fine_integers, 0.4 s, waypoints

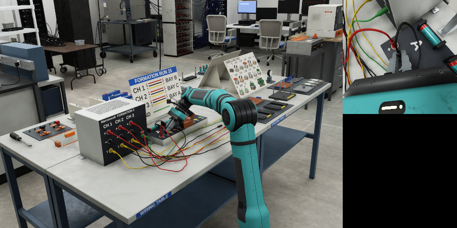R 703 -309 66, 33 58 -74, 87 -49 1, 11. Camera -305 1071 795, 54 -77 -35, -83 -56 -5
70296,-30870,6582,-22815,-13342,-8789,1056

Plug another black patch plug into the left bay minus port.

70307,-30792,6060,-22830,-13330,-8650,0
